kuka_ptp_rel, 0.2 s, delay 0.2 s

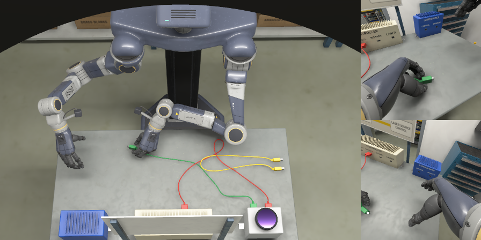R joints 94 53 -56 101 79 -90 0, 401 -402 148, 0 37 -93, 100 0 0, 96, tips 15 -12 123, 21 106 124, 4 106 125, -13 107 122, -28 104 102. L joints -4 49 -93 100 4 -75 115, 333 -201 22, -2 -52 -85, -100 6 -2, 24, tips 15 -27 125, 23 -66 125, 6 -66 126, -10 -40 66, -21 -40 59. Torso joints 579. Base. Camera 1004 -3 1866, -40 0 -92, -1 100 0

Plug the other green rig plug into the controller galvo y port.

L: PTP_REL {A1 -0.27, A2 0.05, A3 0.19, A4 -0.14, A5 0.06, A6 -0.06, A7 0.00}
L: GRIP(11.0)
L: SET_index({index_x 0.0, index_y 1.2, index_z 0.1})
L: SET_middle({middle_x 0.0, middle_y 1.4, middle_z 0.1})
